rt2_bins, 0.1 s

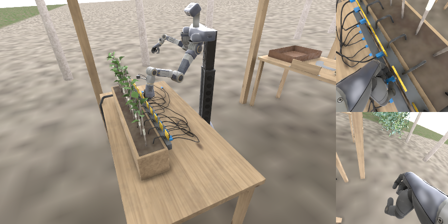R 422 -544 221, 10 28 -96, 94 -35 0, 16, tips 17 25 106, 17 69 107, 7 44 74, -10 40 66, -21 39 60. L 561 523 150, 42 -39 -82, 17 -85 49, 0, tips 15 -39 104, 18 -61 108, 7 -45 62, -10 -43 56, -22 -42 51. Base. Camera 462 1820 854, -6 -84 -55, -99 10 -5

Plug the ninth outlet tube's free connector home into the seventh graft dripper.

0 128 128 128 128 128 128 213 128 128 128 128 128 128 128 128 128 128 128 128 128 128 128 127 128 127 128 128 128 255 126 135 132 126 120 132 128 128 128 128 128 128 128 128 128 128 128 128
